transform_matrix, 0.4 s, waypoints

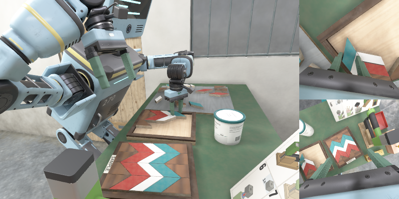R 399 -332 331, 33 -8 -94, -1 -100 8, 110. L 418 90 46, -1 0 -100, -56 -83 1, 40. Base. Camera 670 -705 444, -42 83 -36, 90 42 -7
right matrix: 0.944 -0.009 0.329 0.399 0.017 -0.997 -0.078 -0.332 0.328 0.079 -0.941 0.331; gripper: 0.110
left matrix: 0.827 -0.562 -0.009 0.418 -0.562 -0.827 -0.001 0.090 -0.007 0.006 -1.000 0.046; gripper: 0.040
base: 0.000 0.000 0.000

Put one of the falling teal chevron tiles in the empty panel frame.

left matrix: 0.840 -0.542 -0.009 0.416 -0.542 -0.840 -0.001 0.107 -0.007 0.006 -1.000 0.062; gripper: 0.044
